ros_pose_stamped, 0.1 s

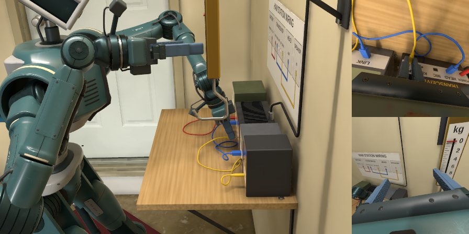R 416 -293 467, 93 37 -7, 37 -91 17, 110. L 523 137 56, 36 0 -93, 0 100 0, 8. Base. Camera 468 -1054 655, -10 91 -40, 99 8 -6
right_pose: {position: {x: 0.4165, y: -0.2929, z: 0.4672}, orientation: {x: -0.704, y: -0.197, z: -0.678, w: 0.072}}
right_gripper: {position: 0.1100}
left_pose: {position: {x: 0.5231, y: 0.1367, z: 0.0558}, orientation: {x: -0.002, y: 0.983, z: 0.001, w: 0.182}}
left_gripper: {position: 0.0083}
base: {forward: 0.0000, left: 0.0000, turn_left: 0.000}

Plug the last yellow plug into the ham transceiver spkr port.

right_pose: {position: {x: 0.4170, y: -0.2930, z: 0.4669}, orientation: {x: -0.704, y: -0.197, z: -0.678, w: 0.072}}
left_pose: {position: {x: 0.5312, y: 0.1371, z: 0.0568}, orientation: {x: -0.001, y: 0.982, z: 0.002, w: 0.187}}
left_gripper: {position: 0.0004}
base: {forward: -0.0001, left: 0.0000, turn_left: 0.000}
